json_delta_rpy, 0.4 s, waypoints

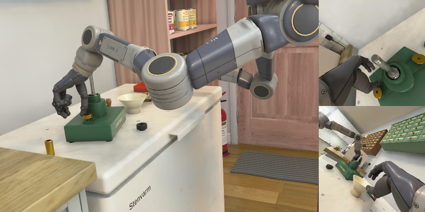R 501 -225 942, 54 62 -57, 38 43 82, 23, tips 15 28 124, 24 66 125, 7 66 125, -10 40 66, -21 39 59. L 667 88 934, 0 0 -100, -99 10 0, 36, tips 18 -22 124, 24 -73 125, 6 -73 126, -10 -40 66, -21 -39 60. Base. Camera 240 1001 1208, 18 -95 -27, -98 -16 -8

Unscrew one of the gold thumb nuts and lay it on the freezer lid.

{"right": {"position": {"x": -0.2, "y": 1.2, "z": 0.4}, "thumb": {"thumb_x": 0.0, "thumb_y": 0.4, "thumb_z": 0.1}, "index": {"index_x": 0.0, "index_y": -0.1, "index_z": 0.0}, "middle": {"middle_x": 0.0, "middle_y": 0.1, "middle_z": 0.0}, "ring": {"ring_x": 0.0, "ring_y": 0.0, "ring_z": -0.1}, "little": {"little_x": 0.2, "little_y": 0.0, "little_z": 0.0}}, "left": {"position": {"x": -29.0, "y": 21.4, "z": -0.9}, "grip": 0.40, "thumb": {"thumb_x": -5.8, "thumb_y": 2.3, "thumb_z": -0.5}, "ring": {"ring_x": -0.1, "ring_y": 0.2, "ring_z": -0.4}, "little": {"little_x": 0.4, "little_y": -0.1, "little_z": -0.5}}, "base": {"forward": -0.1, "left": 0.1, "turn_left": 0.0}}
